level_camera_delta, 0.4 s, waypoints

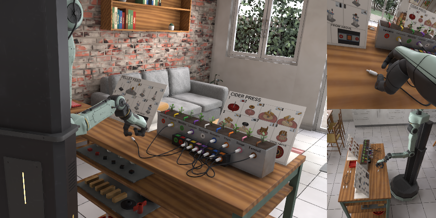R -122 579 1476, -12 95 29, 92 0 38, 12, tips 22 35 129, 23 79 131, 8 52 89, -13 48 80. Base. Camera 1468, 2 28 96, 100 -5 0

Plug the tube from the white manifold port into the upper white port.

R495530523493502497501i500500500m500500500r500500499 B500500500
